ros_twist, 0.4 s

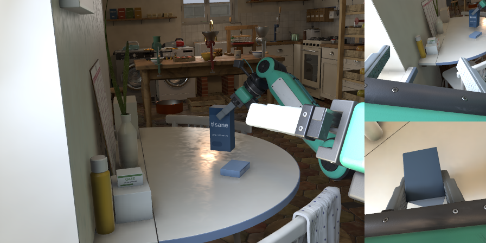R 367 -867 932, 62 -41 -67, -55 -84 -1, 49. L 505 30 1113, 31 -95 -7, -88 -25 -41, 110. Camera 676 389 1222, -13 -96 -23, -99 15 -5

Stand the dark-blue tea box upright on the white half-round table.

right_twist: {linear: {x: -0.003, y: 0.000, z: -0.019}, angular: {x: 0.00, y: 0.00, z: 0.00}}
right_gripper: {position: 0.047}
left_twist: {linear: {x: 0.000, y: 0.000, z: 0.000}, angular: {x: 0.00, y: 0.00, z: 0.00}}
left_gripper: {position: 0.110}
